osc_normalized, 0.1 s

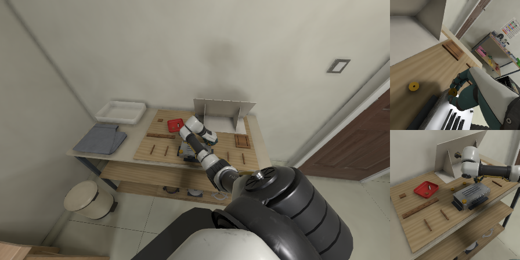R 418 -471 81, 0 0 -100, -59 -81 0, 16, tips 16 31 124, 24 61 125, 6 63 125, -10 43 56, -22 42 51. Base. Head -39 45. Camera 56 -56 760, 54 -44 -71, -63 -78 0

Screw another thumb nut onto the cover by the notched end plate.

[0.000, 0.000, 0.000, -0.001, 0.000, 0.101, 0.67, 0.001, -0.035, 0.009, 0.005, 0.020, 0.004, -0.001, 0.019, 0.006, 0.000, 0.000, 0.000, 0.000, 0.000, 0.000, 0.000, 0.000, 0.000, 0.000, 0.000]
